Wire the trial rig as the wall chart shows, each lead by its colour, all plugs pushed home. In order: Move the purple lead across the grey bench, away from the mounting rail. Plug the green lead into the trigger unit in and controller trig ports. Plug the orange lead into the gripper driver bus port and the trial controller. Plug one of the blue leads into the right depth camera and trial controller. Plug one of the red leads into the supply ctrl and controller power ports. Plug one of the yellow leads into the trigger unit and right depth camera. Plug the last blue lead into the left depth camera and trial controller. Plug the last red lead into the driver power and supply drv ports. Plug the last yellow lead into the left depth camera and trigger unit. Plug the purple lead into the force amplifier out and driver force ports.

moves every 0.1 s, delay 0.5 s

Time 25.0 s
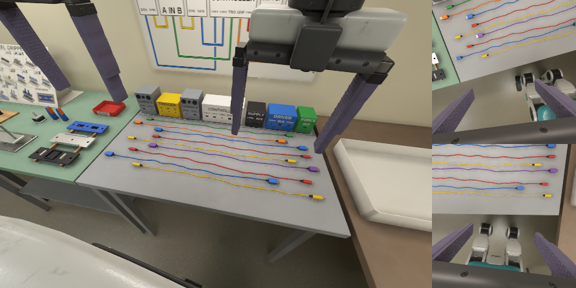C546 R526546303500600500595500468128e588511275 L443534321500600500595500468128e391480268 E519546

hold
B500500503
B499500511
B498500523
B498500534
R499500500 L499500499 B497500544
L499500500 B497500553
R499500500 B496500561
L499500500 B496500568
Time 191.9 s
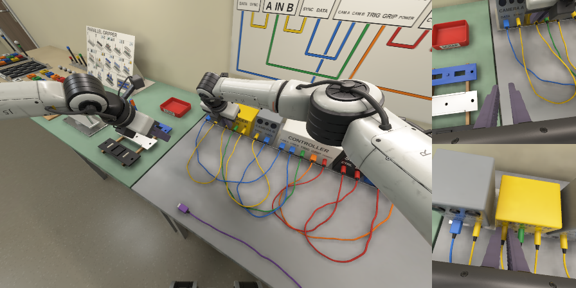C548 R513612383525588541586499449012e550537305 L456597350525586544586500450020e381523276 E500548

hold
hold
hold
R500499502502500499500
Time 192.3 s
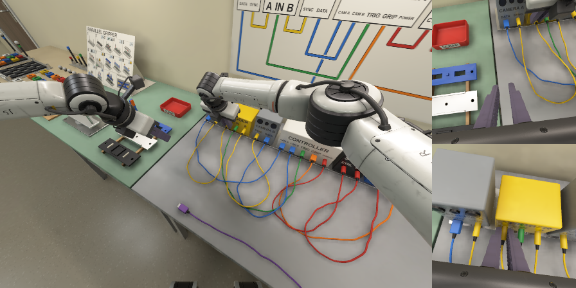C548 R513612383525588541586500449012e550537304 L456597350525586543586500450020e381522275 E500548

R500499501
hold
hold
R499499501501500500514 L499500498500498500510
R499498501501500500508 L498499497500496500500
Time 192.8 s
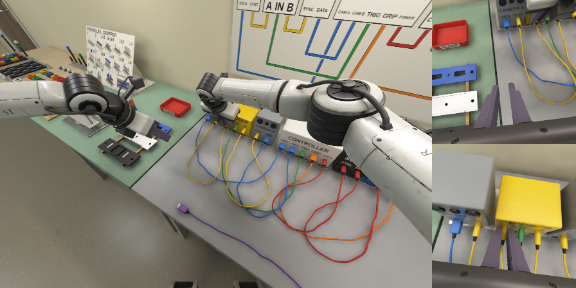C548 R513612383525587542586500449012e550537305 L456597350525586543586500450020e381522275 E500548

R499491499 L498499495500493500500
R498483497 L497499493500491500500
R499475492 L495498490500487500500
R502473488500500500510 L494498488500484500500
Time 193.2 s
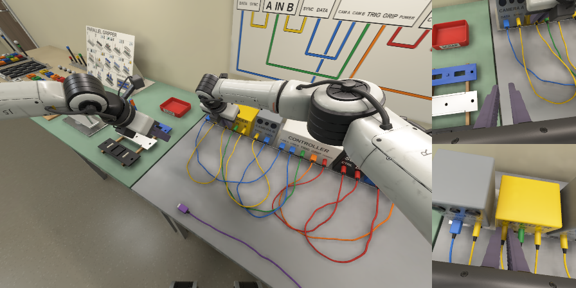C548 R513612383525587543586500449012e550536305 L456597350525586543587500450020e381522275 E500548

R511478480500502500500 L494498487500483500500
R521486473499504500500 L494498487500482500500
R527492470499505500500 L494497487500482500500
R528496469499506500500 L493498487500482500500
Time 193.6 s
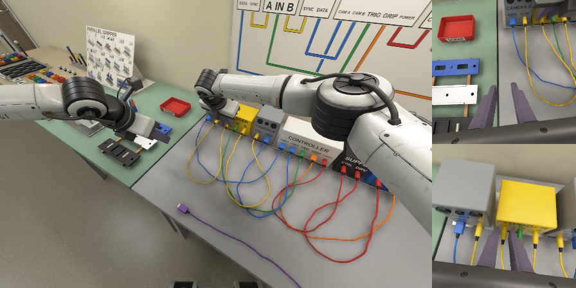C548 R513605381525586544586500449020e553532305 L454597346518586547593500464030e381522275 E500548

R529498468499506500500 L493498487499482500500
R529498468499505500500 L493498487499482500500e509492508
R529497469499505499500 L494498486500482500500e510493509
R529497469499506499500 L494498486500481500500
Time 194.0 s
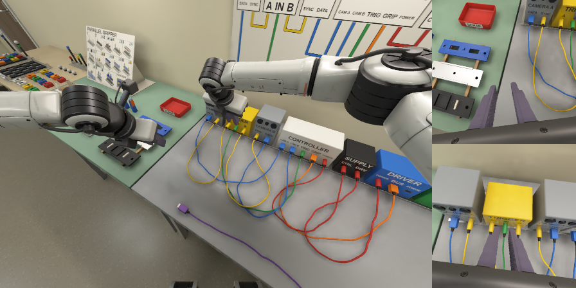C548 R519598372527586543584501446020e562526305 L452596341507586550599500487030e381522275 E500548

R528497469499506500500 L493499486499482500500
R529498468499506500500 L493498487499482500500
R529498468499506499500 L493498487499482500500
R529497469499505499500 L494498486500482501500
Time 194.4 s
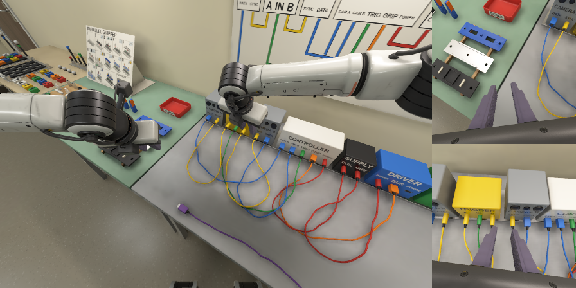C548 R531596358529586541580501440030e577522303 L449594336493586550599500514030e384520278 E500548

R528497469499505500500 L493498486500482501500
R528497469499506500500 L494498487500482500500
R527497470499506499500 L494498488499483500500
R525498472499505499500 L494499489499485500500
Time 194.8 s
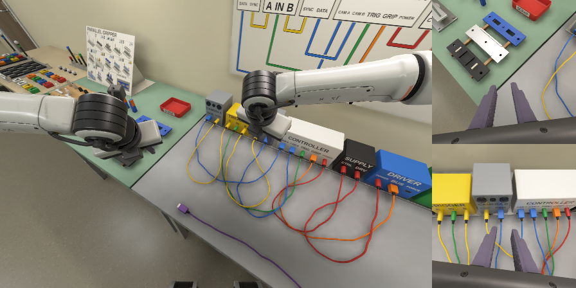C548 R544595345533586538575501434030e590519299 L446594330480587546591499541030e387519282 E500548

R521498478499504500500 L496499492500489500500
R515499484500503500500 L498499495500494500500
R509499490 L499500497500497500500
R505499494499501499500 L499500498500497500500
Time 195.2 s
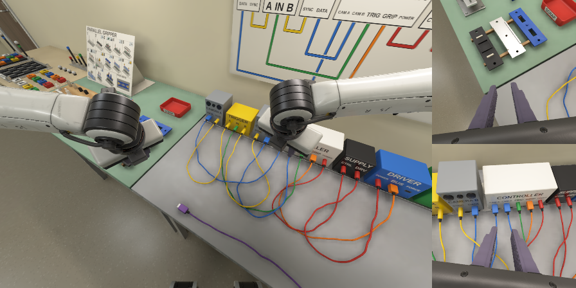C548 R558593330536586535569501428030e605518290 L443593323467587537575500567030e393518286 E500548

R504500496499501500500
R503500497500501500500 L499500499500498500500
R502500498500501500500
hold
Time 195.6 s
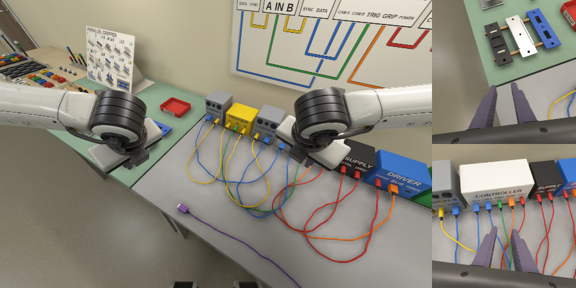C548 R564592322537586534566501425030e612518285 L441592320463587533566500575030e394518287 E500548

hold
B500500499
B499500492
B496500480
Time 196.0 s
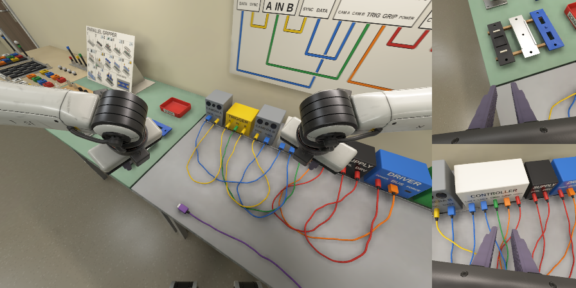C548 R566592321538587533565501424030e613518284 L441592320462587532564500577030e394518287 E500548

B493500465
R501500499 L501499500 B491500452
R501500499 B490501442
B489501435
L501500500 B488501430
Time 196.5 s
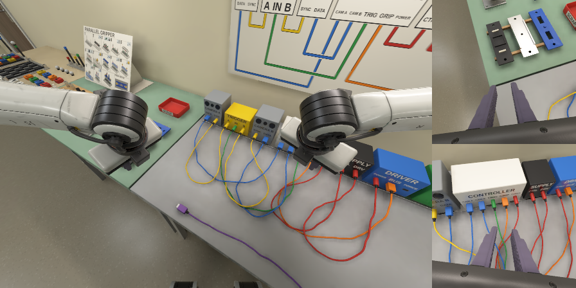C548 R566592321538587533565500424030e612518285 L441592320462587532564500577030e394518287 E500548

R501500499 B487501428
B487501430
B488500435
L499500500 B490500443
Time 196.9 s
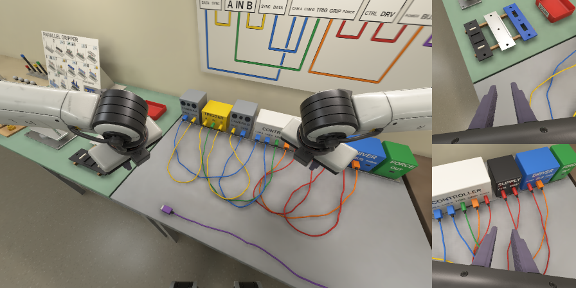C548 R566592321538587533565501424030e611518288 L441592320462587532564500577030e393518285 E500548

R499500501 B492501453
B494501465
B497500479
L499500500
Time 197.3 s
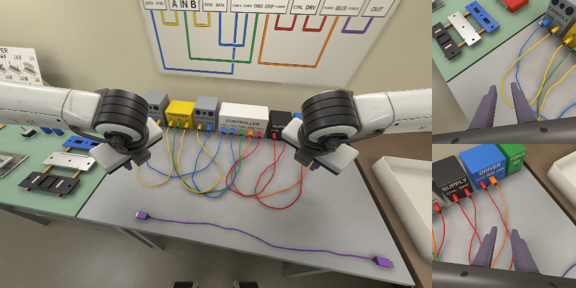C548 R566592320538587533565501424030e613518284 L442592320462587532564500577030e395518288 E500548

R499500501
hold
hold
L500500499
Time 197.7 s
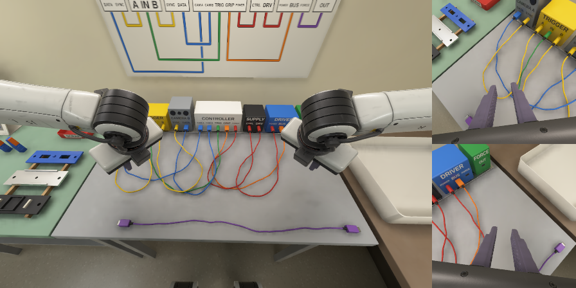C548 R566592321538587533565501424030e613518284 L441592320462587532564500577030e395518288 E500548

hold
hold
R506501495500503500500 L499501494500497500500
R513503489500507500500 L498503487500493500500
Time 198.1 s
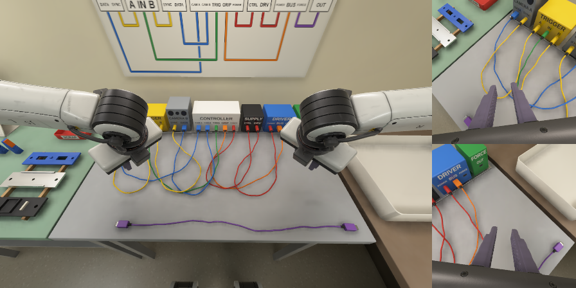C548 R566592321538587533565501424030e613518284 L441592320462587532564500577030e395518287 E500548

R520506482500511500500 L497505480500490500500
R525508477500515500500 L496507475500487500500e505496503
R526510474500516500500 L496509472499485500500e508492504
R525512472499516500500 L496510471499484500500e509491504
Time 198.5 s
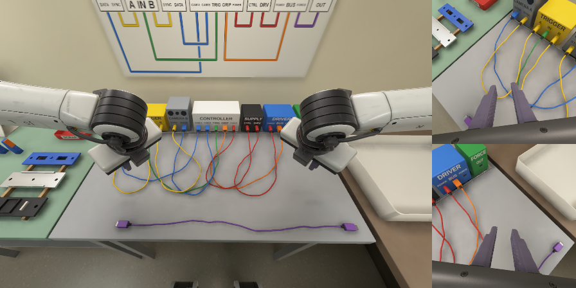C548 R566592321538587533564501424030e613518284 L441592319462587532563499577030e394518287 E500548

R523514471499517500500 L495513471500484500500e508493504
R522515471500517499500 L495514472500484500500e508501505
R520516470500516499500 L496516474499484500500e506509506
R518517470499516500500 L497518475499484500500e505512506
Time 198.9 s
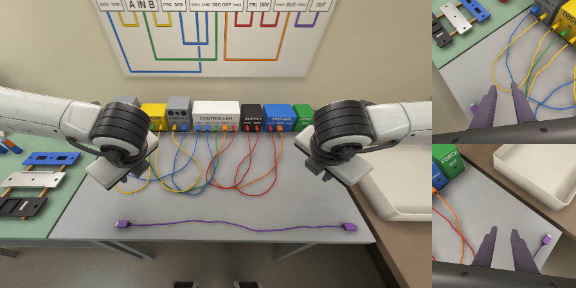C548 R575595312543587525549501413030e617520280 L440595310457587525550499587030e396518288 E500548

R515518471499516500500 L497519476499485500500
R512517474500514500500 L497518478499486500500
R508512481500510500500 L498515484500489500500
R505508487499506500500 L499510490500493500500
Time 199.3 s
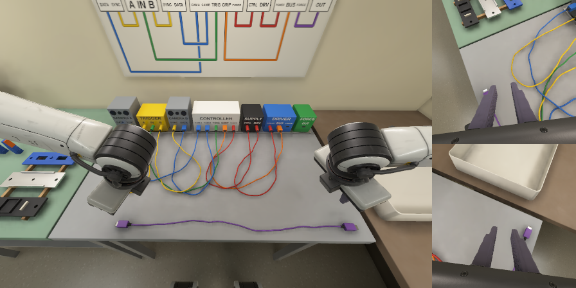C548 R587603298549587512523501403030e625526272 L437602296451587512524500597030e400517291 E500548

R502504494499503500500 L499505496
R501501498
R500500500 L500500500
hold
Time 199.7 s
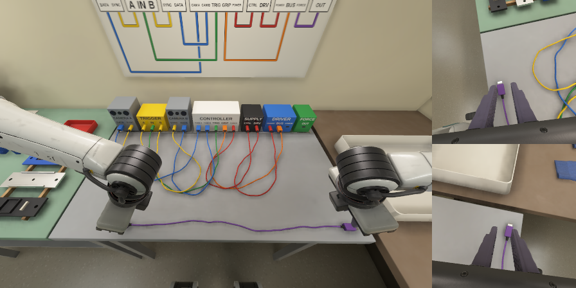C548 R592610287550587502502500400030e628530267 L436609287450586502503500600030e401523293 E500548

R500501500 L500501500
R503507500500502499500 L498507500500499500500
R505513501501503499500 L496513500
R505517501501503500500 L496517501500500499500
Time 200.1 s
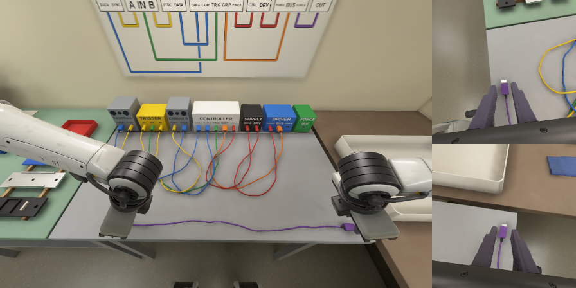C548 R593611285550587500500500400030e629531266 L436611286450586500501500600030e401524293 E500548

R504518500 L497518500
R502515500500501500500 L498515500
R500511501 L500511500
R500506500 L500506500
R500502500
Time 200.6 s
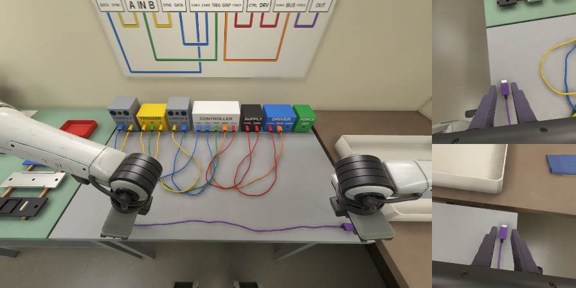C548 R594614285551586499497500400030e629532267 L435614286450586500500500600030e400526293 E500548

hold
R500500500500500500470 L500500500500500500470
hold
hold
